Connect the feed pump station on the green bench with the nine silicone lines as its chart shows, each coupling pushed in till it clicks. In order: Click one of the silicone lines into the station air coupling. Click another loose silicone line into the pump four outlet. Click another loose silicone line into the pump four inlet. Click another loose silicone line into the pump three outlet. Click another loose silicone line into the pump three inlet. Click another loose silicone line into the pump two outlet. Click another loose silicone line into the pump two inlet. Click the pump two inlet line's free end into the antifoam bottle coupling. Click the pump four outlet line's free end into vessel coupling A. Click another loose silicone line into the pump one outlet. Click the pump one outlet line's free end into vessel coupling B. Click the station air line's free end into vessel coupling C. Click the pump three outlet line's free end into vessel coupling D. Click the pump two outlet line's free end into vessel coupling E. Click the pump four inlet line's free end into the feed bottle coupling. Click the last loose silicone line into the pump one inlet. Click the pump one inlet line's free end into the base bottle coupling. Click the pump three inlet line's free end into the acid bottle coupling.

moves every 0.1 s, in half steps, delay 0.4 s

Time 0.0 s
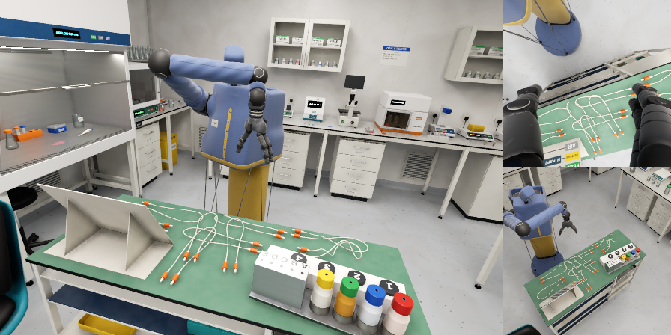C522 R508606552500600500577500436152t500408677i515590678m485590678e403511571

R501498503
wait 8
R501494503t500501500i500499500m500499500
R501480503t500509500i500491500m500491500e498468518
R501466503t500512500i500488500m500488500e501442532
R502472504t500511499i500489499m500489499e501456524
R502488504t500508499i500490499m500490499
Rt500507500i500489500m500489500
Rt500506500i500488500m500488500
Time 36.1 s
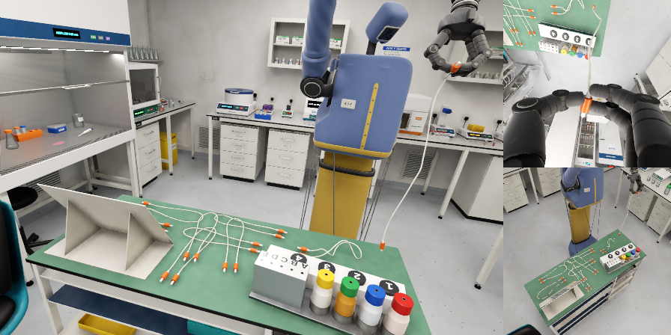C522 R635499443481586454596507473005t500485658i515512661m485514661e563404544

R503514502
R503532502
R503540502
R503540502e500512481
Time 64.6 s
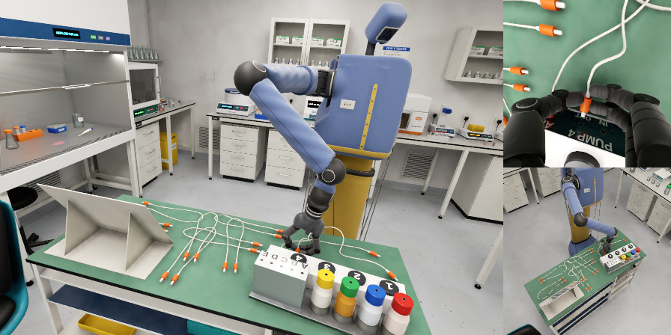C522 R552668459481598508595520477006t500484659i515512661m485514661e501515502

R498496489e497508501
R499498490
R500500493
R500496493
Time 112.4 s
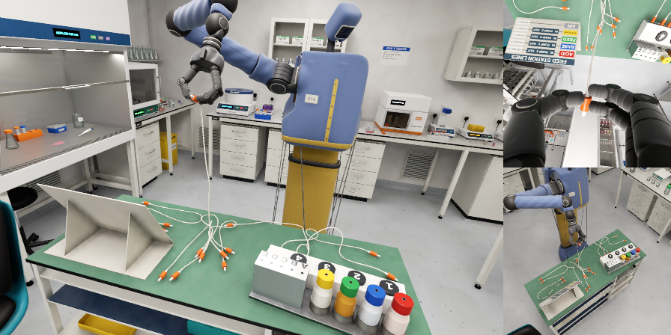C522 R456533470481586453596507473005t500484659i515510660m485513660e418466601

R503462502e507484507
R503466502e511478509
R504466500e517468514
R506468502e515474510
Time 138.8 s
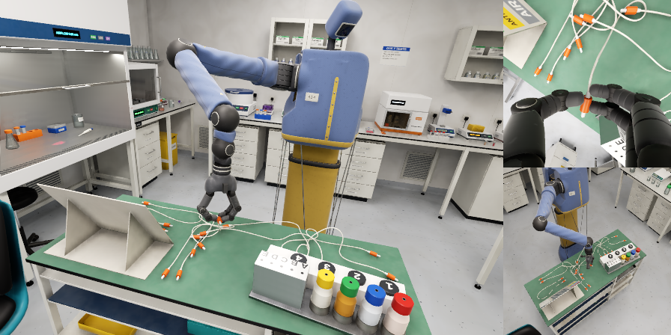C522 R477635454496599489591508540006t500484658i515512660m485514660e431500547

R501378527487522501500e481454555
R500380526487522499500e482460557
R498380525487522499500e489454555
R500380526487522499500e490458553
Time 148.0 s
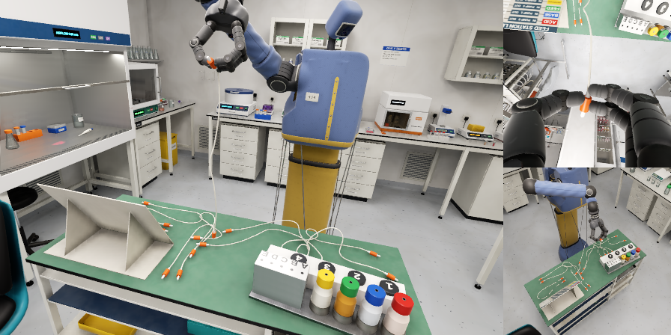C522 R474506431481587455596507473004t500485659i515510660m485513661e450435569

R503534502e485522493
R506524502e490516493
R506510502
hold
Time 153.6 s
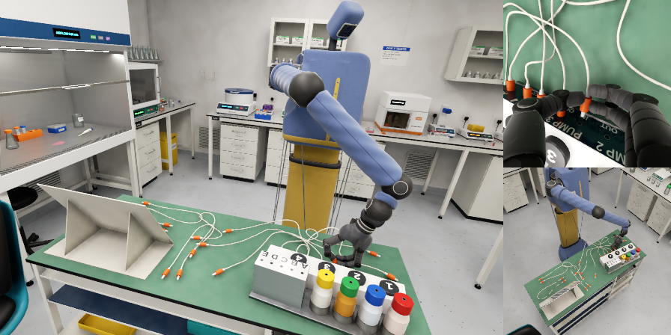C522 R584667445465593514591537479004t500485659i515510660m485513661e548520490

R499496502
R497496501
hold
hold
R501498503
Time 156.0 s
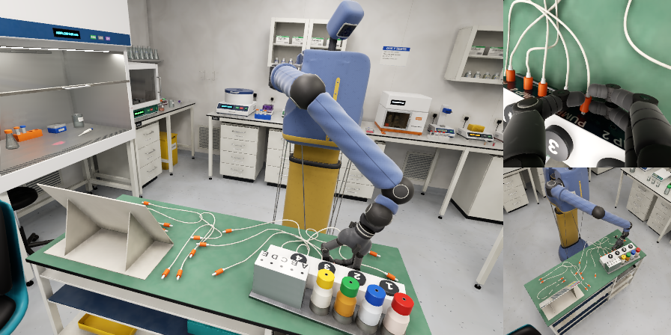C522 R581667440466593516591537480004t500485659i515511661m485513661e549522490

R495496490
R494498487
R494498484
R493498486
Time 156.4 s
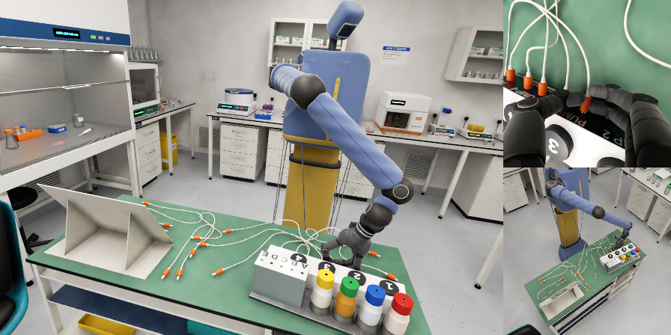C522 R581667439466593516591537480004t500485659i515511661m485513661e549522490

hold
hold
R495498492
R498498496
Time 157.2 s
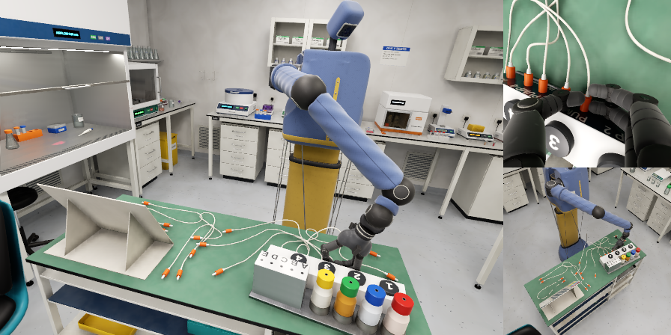C522 R581667438466593516591537480004t500485659i515511661m485513661e550523490

R500498504
R501498506
hold
hold
R501498503t500515490i500489493m500486492
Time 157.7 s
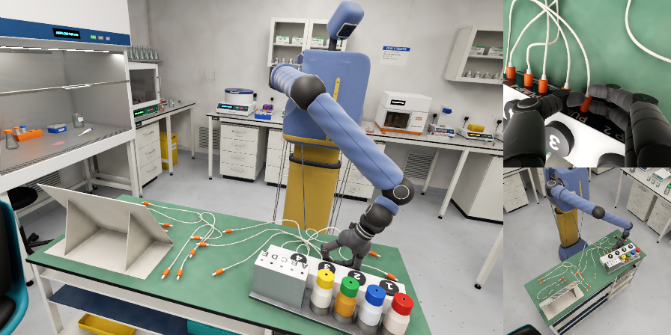C522 R581667438466593516591537480004t500485659i515510661m485513661e550523490

Rt500506495i500498496m500495496
Rt500495499i500508499m500506499
Rt500491500i500512500m500509499
R503490502t500490500i500512500m500510499
R508480503i500507500m500507500
R514468504t500498500i500502500m500502500e513480499
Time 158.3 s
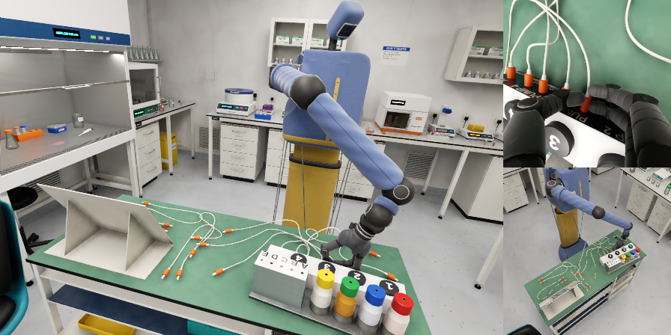C522 R581667438466593516591537480004t500485659i515510661m485513661e549523490

R520460506
R523452505
R524450506
R520452506
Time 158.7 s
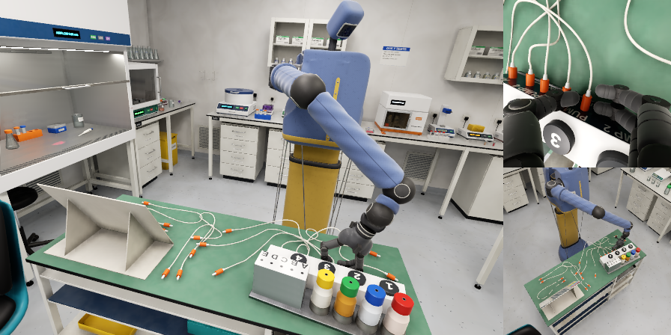C522 R581665438466593516591537480025t500476659i515523660m485523660e549522490

R517460506
R511476505
hold
hold
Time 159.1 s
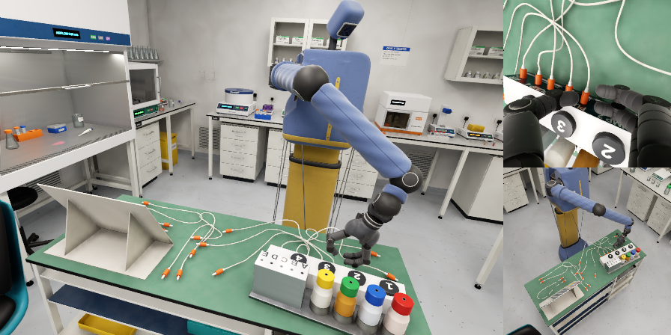C522 R586656439466593515591537480025t500476659i515523660m485523660e551514490

hold
R486496510500502500500
R468496524499508497500
R441498543499514494500e407488500
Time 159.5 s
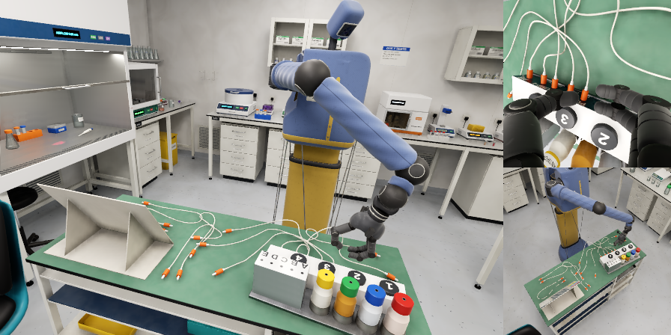C522 R588651440466593516591537480024t500476659i515523660m485523660e552511490

R417500558497518493500e375484505
R400500566495522492500e354488512
R398500570497524491500e346494521
R392500568497526491500e343494532
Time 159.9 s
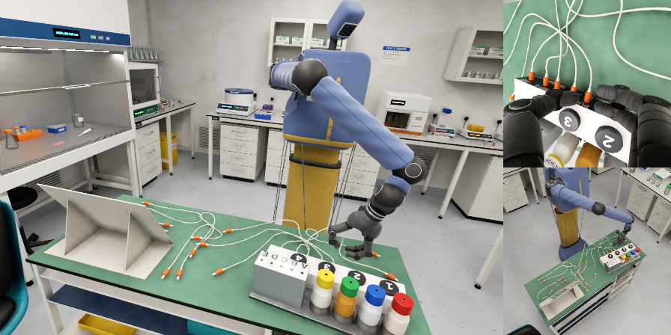C522 R586651441466593516591537479024t500476659i515523660m485523660e546510490

R394500565497526491500
R391500558497526493500
R390500548497526493500e363502554
R385504542497526493500e371502559
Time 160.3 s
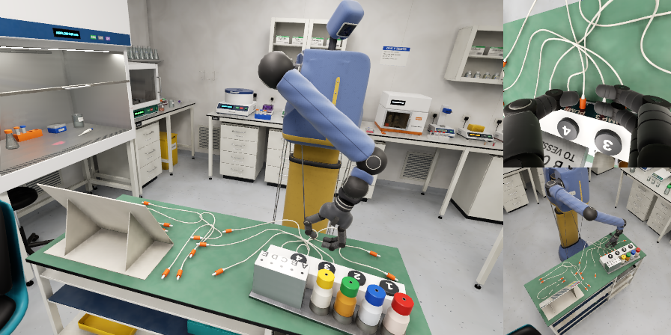C522 R569651453473595517588531465024t500476659i515523660m485523660e516506493

R382504535494526494500e373502568
R381506530493526496500e379506572
R382504524493526496500e389506576
R382504521493526496500e397508578
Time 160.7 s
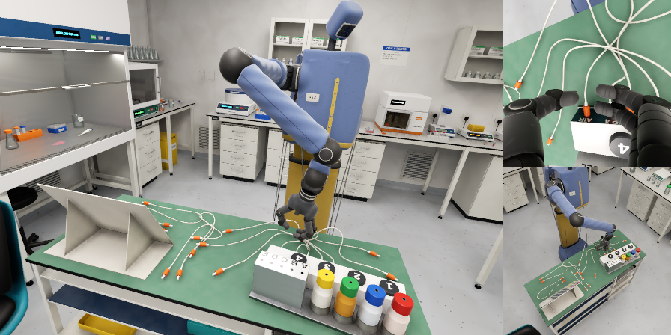C522 R542652467484597518581524446024t500476659i515523660m485523660e484505503

R379506517493528496500e401508583
R381506514493528496500e412510581
R381506511492526497500e418512583
R380506508491526499500e426512581
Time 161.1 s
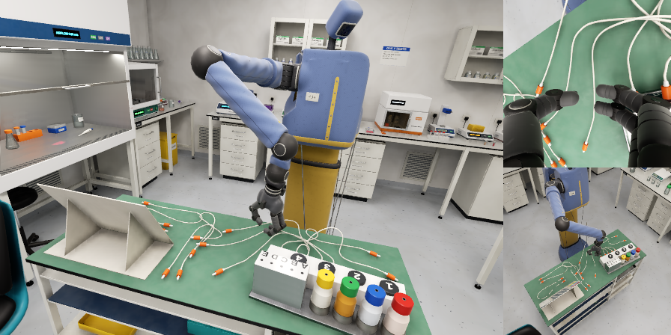C522 R516654474491598515570517430024t500476659i515523660m485523660e458505519

R380508508491528499500e436514577
R379506507491528499500e433526585
R381506507491526499500e435544589
R384508506490526501500
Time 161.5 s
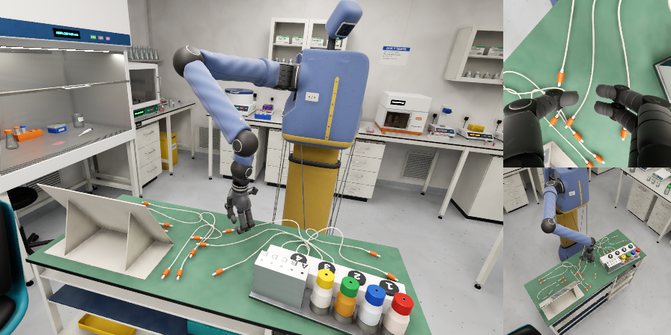C522 R490656477497599511554511417024t500476659i515523660m485523660e438506537

R395506504492524502500
R422500502493520503500
R453500503496512502500
R482498502497506501500
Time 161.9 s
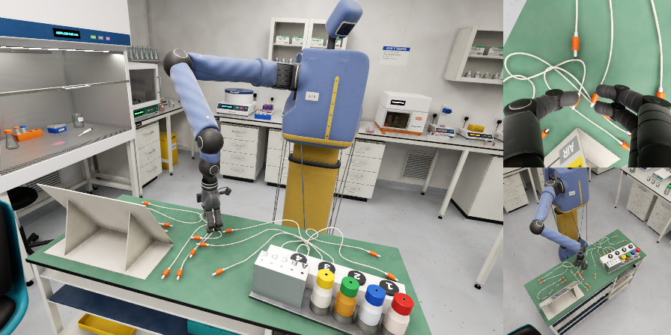C522 R463658479501600506536505407024t500476659i515523660m485523660e424511556

R497496501
R503496499499500502500
hold
R504498500
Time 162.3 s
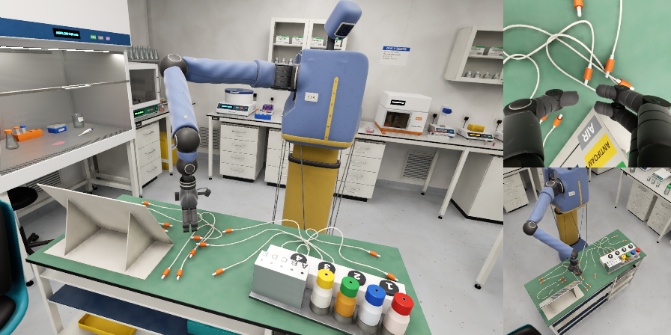C522 R445659479501600501522501403024t500476659i515523660m485523660e418515566

R507498493500492500500e508494484
R513496480499482502500e520494465
R526494457501466503500e528506449
R533498442502454504500e530524443
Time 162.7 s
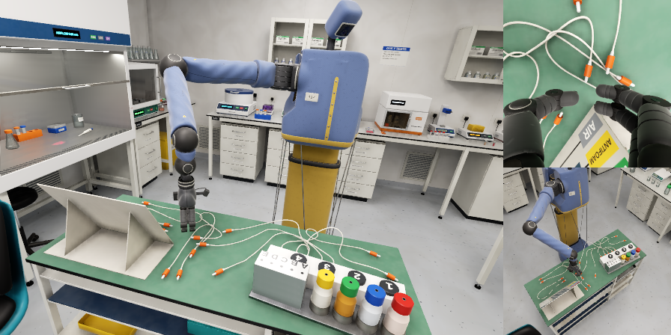C522 R444659479500600500522500402024t500476659i515523660m485523660e417515567

R534496429501446503500
R532502428502444501500
R527496422502442501500
R520494422499442502500
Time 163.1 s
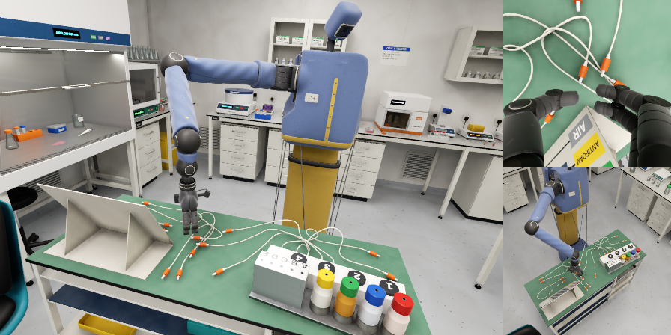C522 R447660474499600501535501406024t500476659i515523660m485523660e421514561

R509494420497442501500e550508437
R500496419498442499500e551520440
R493496419498442499500e548534445
R486498422498442499500e551538447
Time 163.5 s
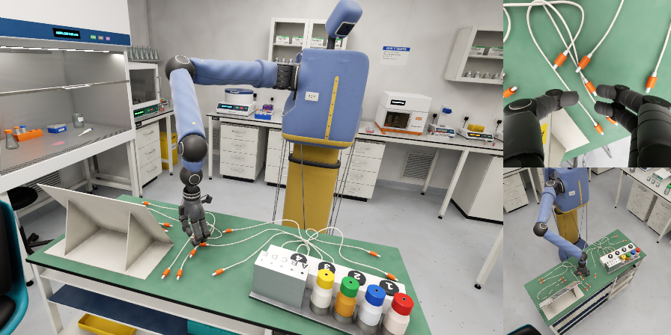C522 R453660458498600502570503429024t500476659i515523660m485523660e431515546

R480496428497446501500e554524447
R480496435497450501500e555524448
R485494450497462501500e542534461
R491496470497476501500
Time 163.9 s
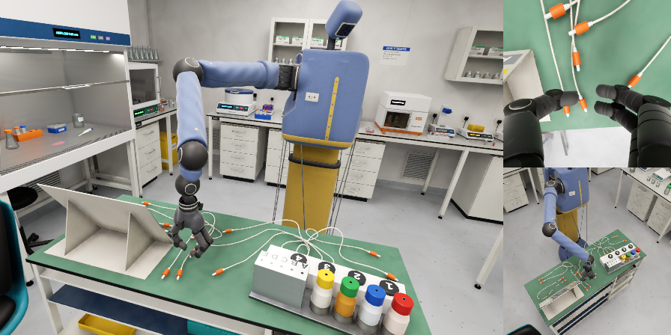C522 R452660440499600501594502466024t500476659i515523660m485523660e441518533

R496498488497488501500
R499496497
hold
hold
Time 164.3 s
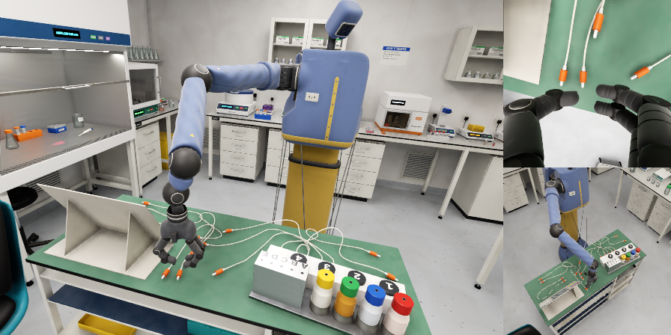C522 R448659425500600501600500501024t500476659i515523660m485523660e451522524

hold
hold
R505496503
hold
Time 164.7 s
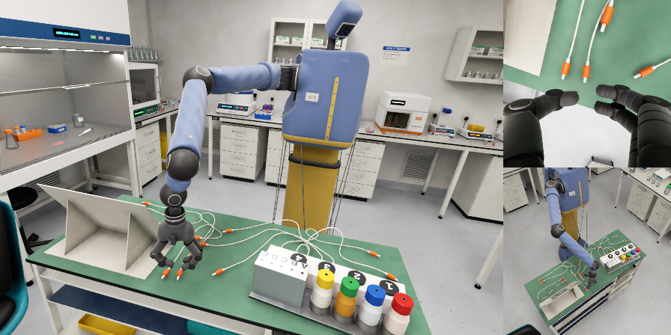C522 R447659424500600500600500506024t500476659i515523660m485523660e452523523

hold
hold
R502520518500496507500
R503542533502492516500
R503554540501492520500
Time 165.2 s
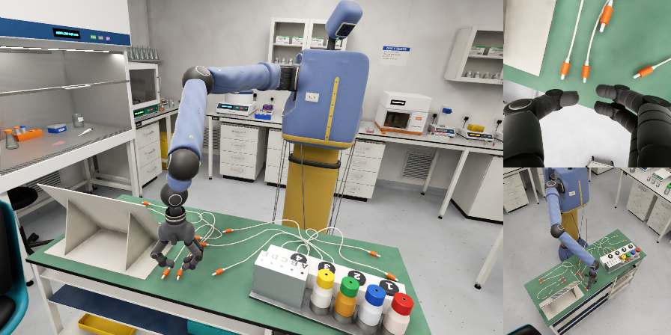C522 R447659424499600500600501506024t500476659i515523660m485523660e452523523

R503550535500494519500
R503542525500496512500
R502528508
R503516502
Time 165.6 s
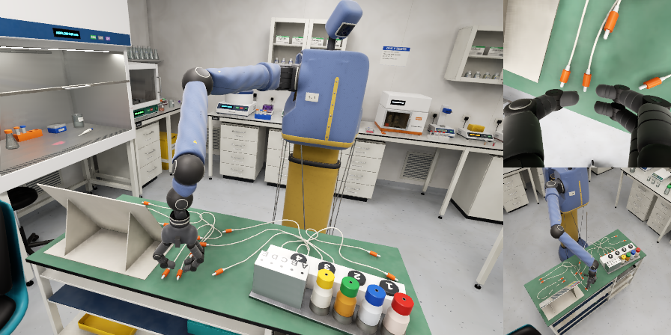C522 R447666428492600500599508510024t500476659i515523660m485523660e451525524

R506510502
R511502502
R518498502
R522496502501500498500
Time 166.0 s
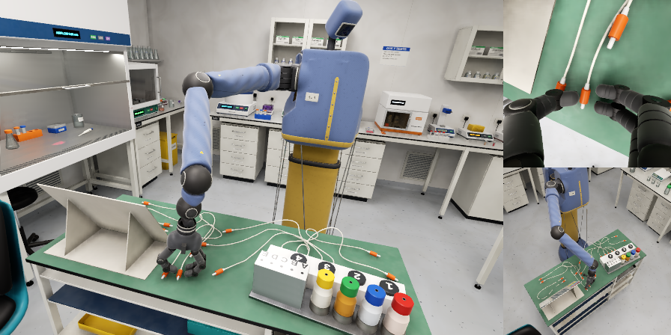C522 R447674432486599500598514512024t500476659i515523660m485523660e451528524

R525498502500500496500
R523498501500500493500
R521498501500500488500
R515500503500500486500
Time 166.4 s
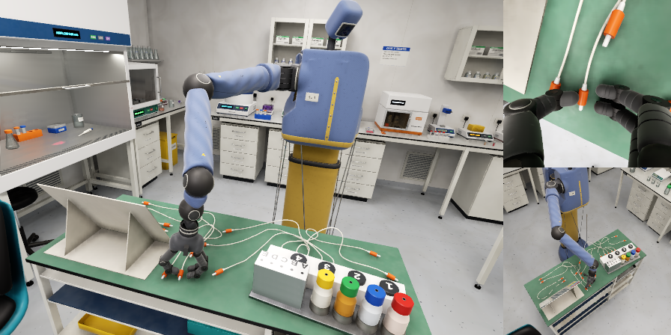C522 R449675432486599500598514512024t500476659i515523660m485523660e452530523

R512502503500500486500
R505500503499500487500
R500498504498500492500
R501498510
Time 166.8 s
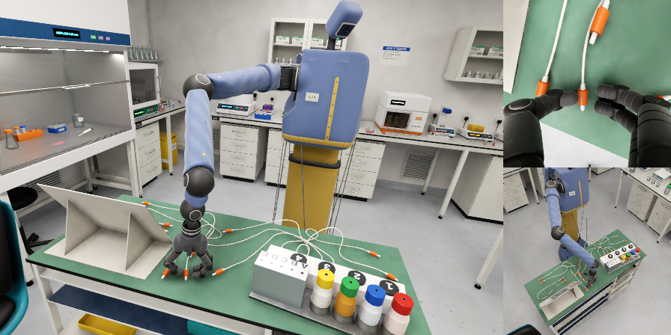C522 R454676431492600500599508512024t500476659i515523660m485523660e452530524

R503498514e500502500
R502498511
R503498507
hold
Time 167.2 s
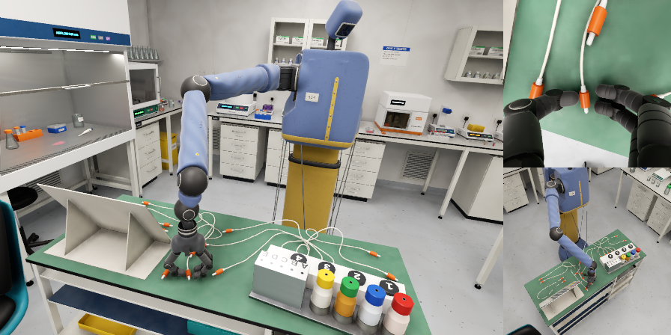C522 R454677432500600500599500512024t500476659i515523660m485523660e449532526

hold
R502498501501494498500t500502500i500499500
R498498503500466500500t500506500i500495500m500496500
R497498505500442500500e508506495
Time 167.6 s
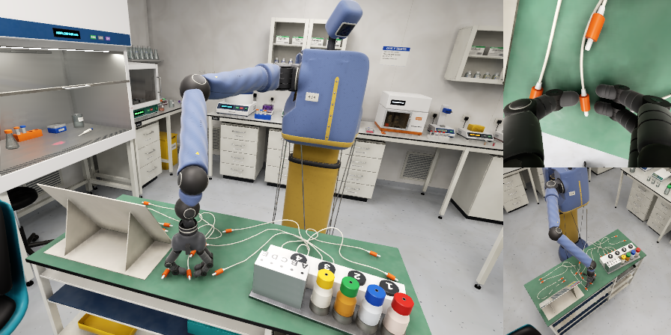C522 R454677434500600500599500513024t500476659i515523660m485523660e448531527

R500498504500456500500i500495500m500495500
R501500503500482500500t500503500i500495500m500495500
R503498502i500495500
R503498502t500502500i500495500m500495500
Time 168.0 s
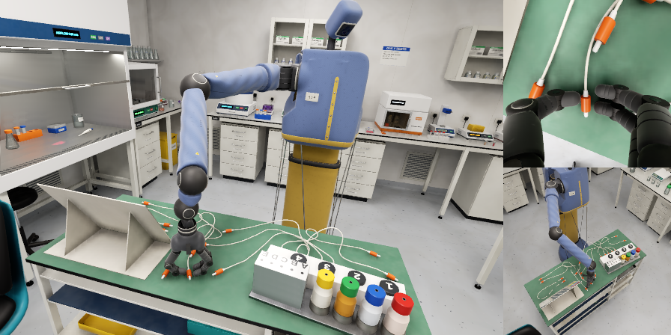C522 R454677434500600500597500523021t500478658i515521660m485522660e448530527

Rt500497500i500495500m500501500
Ri500495500
Ri500495500
Ri500495500
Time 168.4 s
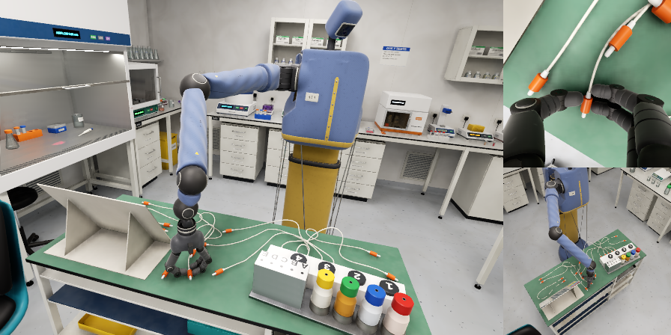C522 R453677434500600500591500542010t500483658i515515660m485516660e448530527

R502490501t500501500i500500501
R502482501t500507498i500496498m500495498
R503470502t500513494i500492494m500490495
R503462502t500511495i500492495m500491496
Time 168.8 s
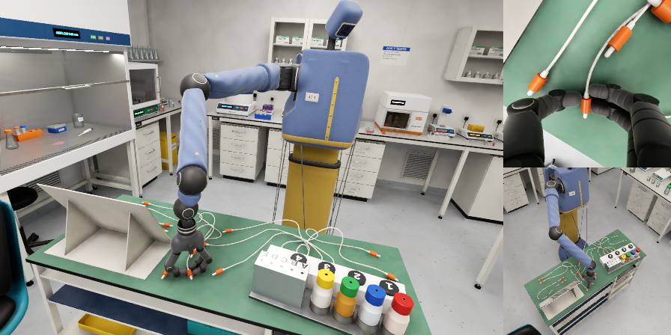C522 R454677434500600500591500542011t500480658i515511660m485517660e448530527

R503458502t500510495
R503460502t500510495i500491495m500491496
R502476501
hold
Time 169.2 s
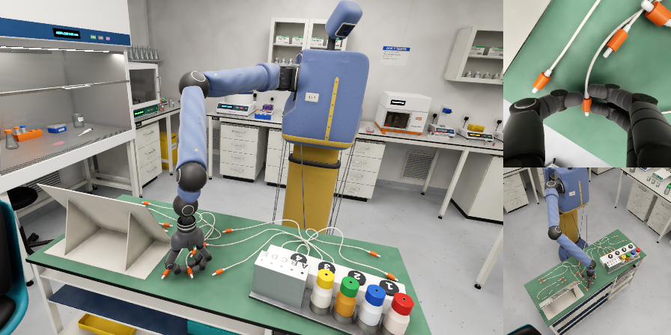C522 R453674434500600500591500542007t500483658i515509660m485516659e447528528

Rt500510495
R503496502
hold
hold
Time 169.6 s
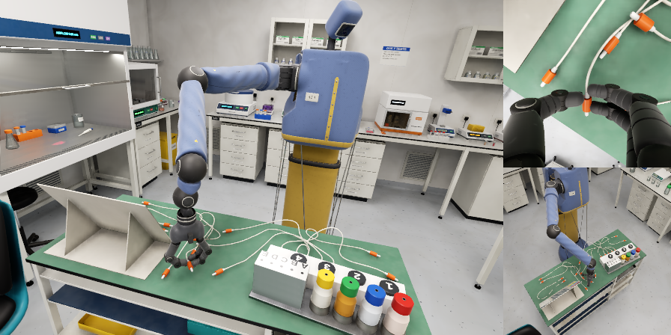C522 R453667434500600500591500542006t500484658i515509660m485515659e445524529

hold
hold
hold
hold
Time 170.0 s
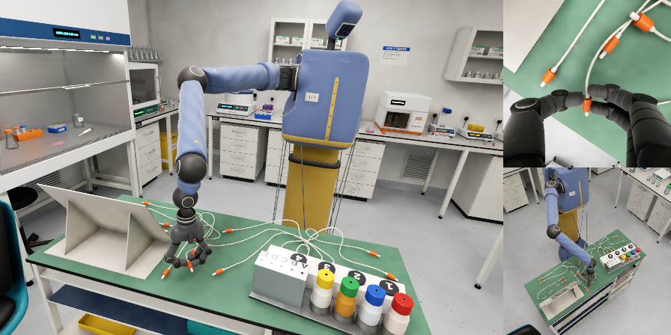C522 R454667434500600500591500542006t500484658i515509660m485516660e446524529

hold
hold
hold
hold
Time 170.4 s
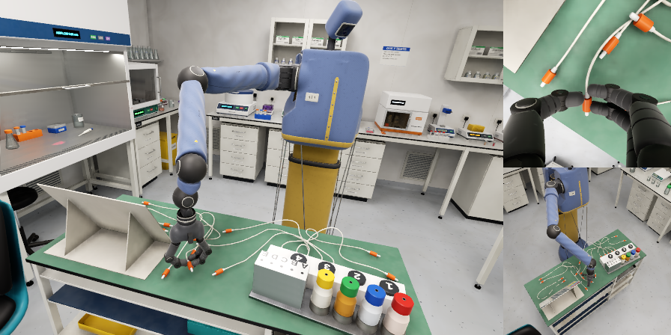C522 R453667434500600500591500542006t500484658i515509660m485516660e446524529

hold
hold
hold
hold
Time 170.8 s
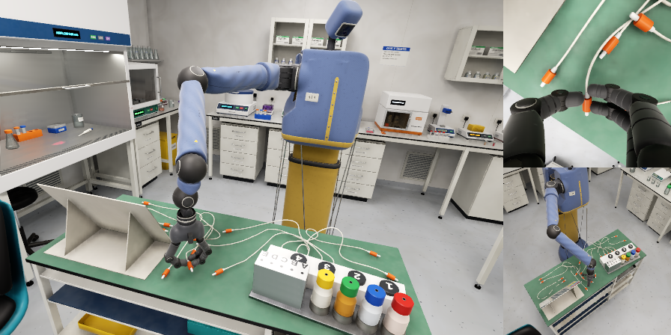C522 R454667434500600500591500542006t500484658i515509660m485516660e446524529

hold
hold
hold
hold
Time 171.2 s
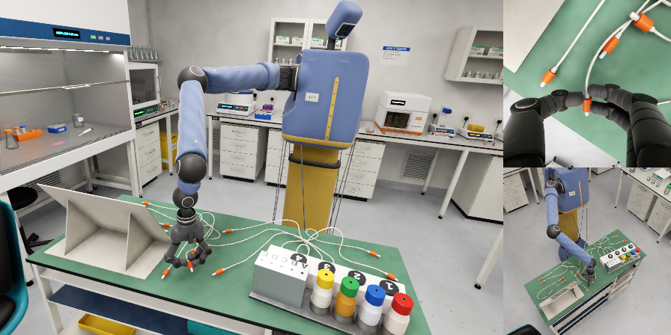C522 R453667434500600500591500542006t500484658i515509660m485516660e446524529

hold
hold
hold
hold
hold
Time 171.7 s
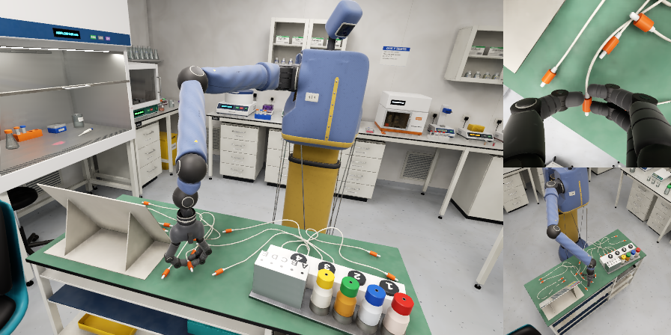C522 R453667434500600500591500542006t500484658i515509660m485516660e446524529

hold
hold
hold
hold
